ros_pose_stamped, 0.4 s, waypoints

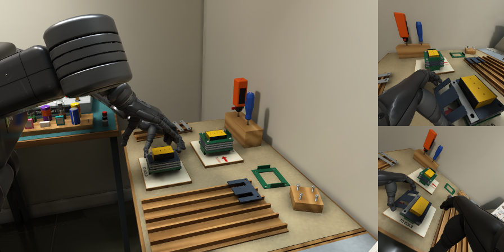R 420 -65 149, 0 0 -100, 100 0 0, 96, tips 16 -24 117, 21 93 125, 4 98 125, -13 117 115, -28 114 95. L 492 67 29, 8 -64 -76, -100 -4 -8, 96, tips 15 22 117, 21 -92 125, 4 -94 126, -13 -117 116, -28 -112 96. Base. Camera 321 -784 529, 26 87 -42, 96 -28 0
right_pose: {position: {x: 0.4204, y: -0.0648, z: 0.1489}, orientation: {x: 0.707, y: 0.707, z: 0.000, w: 0.001}}
right_gripper: {position: 0.0960}
right_thumb: {thumb_x: 0.0158, thumb_y: -0.0244, thumb_z: 0.1171}
right_index: {index_x: 0.0207, index_y: 0.0933, index_z: 0.1254}
right_middle: {middle_x: 0.0036, middle_y: 0.0982, middle_z: 0.1249}
right_ring: {ring_x: -0.0126, ring_y: 0.1172, ring_z: 0.1152}
right_little: {little_x: -0.0283, little_y: 0.1141, little_z: 0.0951}
left_pose: {position: {x: 0.4918, y: 0.0675, z: 0.0293}, orientation: {x: 0.665, y: -0.661, z: 0.274, w: 0.211}}
left_gripper: {position: 0.0960}
left_thumb: {thumb_x: 0.0151, thumb_y: 0.0224, thumb_z: 0.1174}
left_index: {index_x: 0.0212, index_y: -0.0921, index_z: 0.1252}
left_middle: {middle_x: 0.0038, middle_y: -0.0937, middle_z: 0.1256}
left_ring: {ring_x: -0.0126, ring_y: -0.1168, ring_z: 0.1159}
left_little: {little_x: -0.0278, little_y: -0.1124, little_z: 0.0965}
base: {forward: 0.0000, left: 0.0000, turn_left: 0.000}

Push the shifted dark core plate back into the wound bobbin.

right_pose: {position: {x: 0.4207, y: -0.0649, z: 0.1490}, orientation: {x: 0.707, y: 0.707, z: 0.000, w: 0.001}}
right_index: {index_x: 0.0212, index_y: 0.0933, index_z: 0.1248}
right_middle: {middle_x: 0.0036, middle_y: 0.0983, middle_z: 0.1249}
right_ring: {ring_x: -0.0126, ring_y: 0.1167, ring_z: 0.1153}
right_little: {little_x: -0.0280, little_y: 0.1139, little_z: 0.0949}
left_pose: {position: {x: 0.4917, y: 0.0676, z: 0.0294}, orientation: {x: 0.665, y: -0.661, z: 0.274, w: 0.212}}
left_gripper: {position: 0.0776}
left_thumb: {thumb_x: 0.0148, thumb_y: 0.0223, thumb_z: 0.1169}
left_index: {index_x: 0.0212, index_y: -0.0781, index_z: 0.1252}
left_middle: {middle_x: 0.0038, middle_y: -0.0803, middle_z: 0.1257}
left_ring: {ring_x: -0.0126, ring_y: -0.1168, ring_z: 0.1158}
left_little: {little_x: -0.0280, little_y: -0.1138, little_z: 0.0958}
base: {forward: 0.0000, left: 0.0001, turn_left: 0.000}
